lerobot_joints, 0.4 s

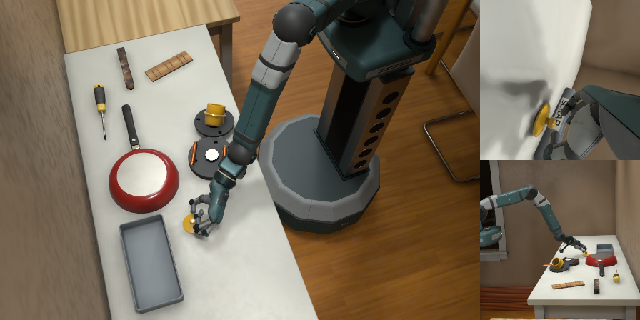R joints -30 68 86 -37 -67, 687 338 35, 80 -17 -57, 21 98 0, 21, tips 16 21 107, 17 70 108, 6 44 74. Torso joints 755. Base. Camera 793 875 1293, -21 -46 -87, -92 39 2
{"j1.pos": -30.3, "j2.pos": 68.1, "j3.pos": 86.1, "j4.pos": -37.1, "j5.pos": -67.3, "grip.pos": 22, "thumb_x.pos": 16.3, "thumb_y.pos": 21.1, "thumb_z.pos": 106.6, "index_x.pos": 16.8, "index_y.pos": 70.4, "index_z.pos": 107.7, "middle_x.pos": 5.6, "middle_y.pos": 43.5, "middle_z.pos": 74.1, "t1.pos": 755.0, "forward.pos": 0.0, "left.pos": 0.0, "turn_left.pos": 0.0}

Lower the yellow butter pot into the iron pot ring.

{"j1.pos": -30.0, "j2.pos": 70.9, "j3.pos": 83.2, "j4.pos": -37.0, "j5.pos": -67.4, "grip.pos": 19, "thumb_x.pos": 16.3, "thumb_y.pos": 22.5, "thumb_z.pos": 106.5, "index_x.pos": 16.8, "index_y.pos": 70.7, "index_z.pos": 106.9, "middle_x.pos": 6.6, "middle_y.pos": 43.5, "middle_z.pos": 74.1, "t1.pos": 755.0, "forward.pos": 0.0, "left.pos": 0.0, "turn_left.pos": 0.0}
